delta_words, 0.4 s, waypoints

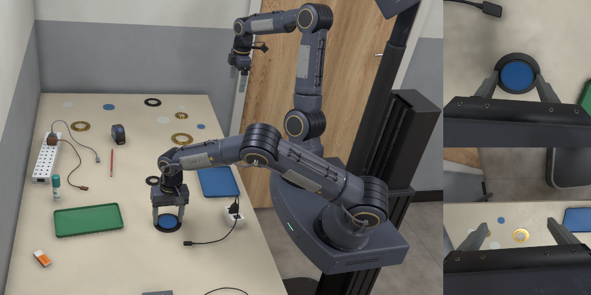R 162 805 1699, 0 100 0, 28 0 -96, 110. L -40 1040 1143, 0 100 0, -96 0 -28, 68. Base. Camera 1058, 7 55 83, 99 -13 0

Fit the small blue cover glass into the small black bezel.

R left 8 down 12 away 4 cw 5 close 40 L up 38 open 12 B500500500
